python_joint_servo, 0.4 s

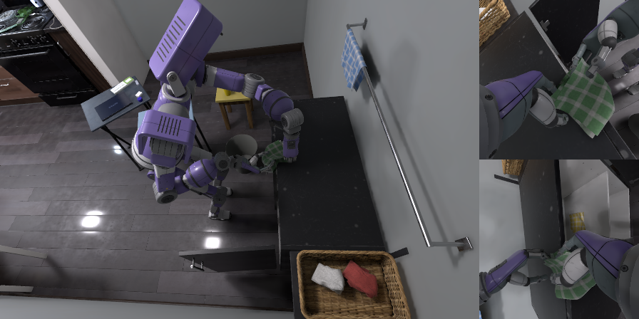R joints 1 13 -24 131 -32 -38 166, 422 -82 835, 84 54 8, 42 -55 -72, 34, tips 15 25 124, 21 70 126, 3 78 126, -13 70 122. L joints 94 7 -70 75 -114 88 152, 505 -48 826, 0 44 -90, 0 90 44, 30, tips 15 -24 124, 21 -69 125, 4 -69 125, -13 -70 122. Torso joints 384. Base. Camera 439 -645 1750, -15 52 -84, 99 4 -15
right.servo_j([0.026, 0.223, -0.414, 2.286, -0.566, -0.658, 2.897])
right.gripper.move(0.034)
right.move_thumb(0.015, 0.025, 0.124)
right.move_index(0.021, 0.070, 0.126)
right.move_middle(0.003, 0.078, 0.126)
right.move_ring(-0.013, 0.070, 0.122)
left.servo_j([1.645, 0.115, -1.222, 1.301, -1.984, 1.540, 2.645])
left.gripper.move(0.030)
left.move_thumb(0.015, -0.024, 0.124)
left.move_index(0.021, -0.069, 0.125)
left.move_middle(0.004, -0.069, 0.125)
left.move_ring(-0.013, -0.070, 0.122)
torso.move(0.384)
base.move(0.000, 0.000, 0.000)

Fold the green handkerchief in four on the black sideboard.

right.servo_j([-0.037, 0.232, -0.300, 2.313, -0.445, -0.571, 2.742])
right.gripper.move(0.033)
right.move_index(0.021, 0.070, 0.125)
right.move_middle(0.004, 0.074, 0.127)
left.servo_j([1.644, 0.115, -1.222, 1.299, -1.984, 1.539, 2.644])
left.move_thumb(0.014, -0.023, 0.124)
left.move_index(0.021, -0.070, 0.125)
